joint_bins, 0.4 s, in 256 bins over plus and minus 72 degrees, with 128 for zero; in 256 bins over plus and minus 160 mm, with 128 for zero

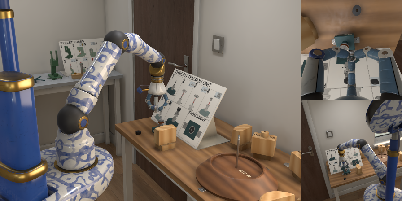R joints 0 39 4 79 -2 62 -26, 602 26 112, 0 1 -100, 86 51 0, 16, tips 0 -17 132, 13 8 132, -14 8 132. Torso joints 487. Base. Camera -723 -926 719, 76 57 -32, 60 -80 0

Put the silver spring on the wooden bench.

118 137 128 127 127 120 138 2 128 128 128 128 128 128 128 128 128 128 128 128 128
